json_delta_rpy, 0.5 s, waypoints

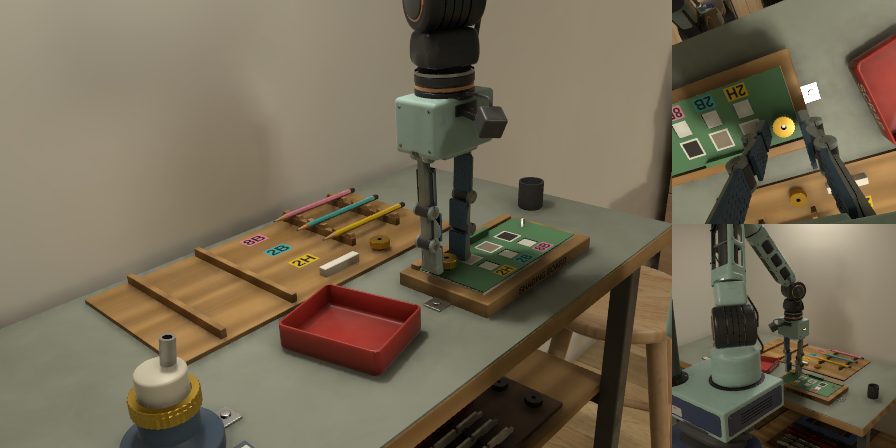R 380 72 51, -1 -1 -100, 7 100 -1, 35. Base. Camera -62 663 396, 67 -63 -39, -70 -71 -6

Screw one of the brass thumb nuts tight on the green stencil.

{"arm": {"position": {"x": -0.1, "y": -0.4, "z": 0.9}, "rotation": {"roll": 0.5, "pitch": -0.3, "yaw": 40.8}}, "base": {"forward": -0.2, "left": -0.1, "turn_left": 0.0}}
